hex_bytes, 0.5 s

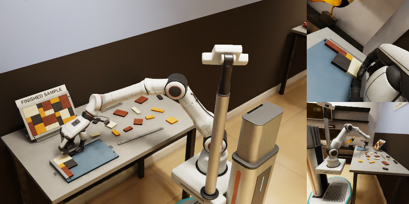R -396 1112 1328, -18 97 -15, -73 -24 -64, 14, tips 26 42 155, 26 90 157, 9 64 90, -14 60 80, -31 59 73. Base. Camera 1982, 1 52 86, 100 -2 0

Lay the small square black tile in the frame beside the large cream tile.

80086881C800800800E4E7F28108007F37FE8008007EF8A78037E189980E7E8867800800800
